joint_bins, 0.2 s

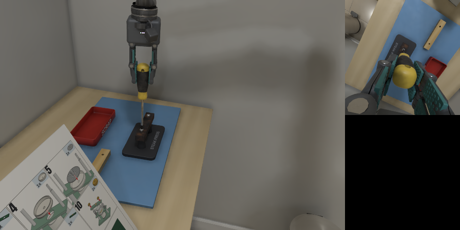R joints 154 38 26 94 -44 -78 -97, 727 -365 1060, 0 1 -100, 86 51 1, 31. Torso joints 454. Base. Camera 346 209 1360, 38 -76 -53, -88 -48 7

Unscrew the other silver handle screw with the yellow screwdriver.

129 128 128 127 129 127 128 49 128 128 128 128
